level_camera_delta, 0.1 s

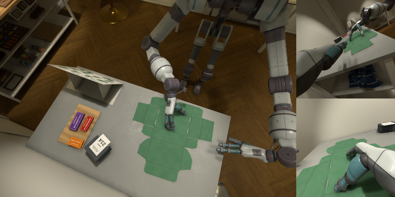R 161 1023 251, 49 69 -53, -66 -10 -75, 119, tips 28 -11 153, 30 130 154, 8 137 153. L 483 1007 52, -32 95 4, 94 33 -11, 33, tips 73 -128 92, 37 -174 124, 6 -190 126. Base. Camera 1893, -4 93 38, 100 5 0

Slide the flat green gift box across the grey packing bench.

R538512525501500501500t486496498i500500500m495488502 L500500499500500500499t499500501i500497496m500501500 B500500500
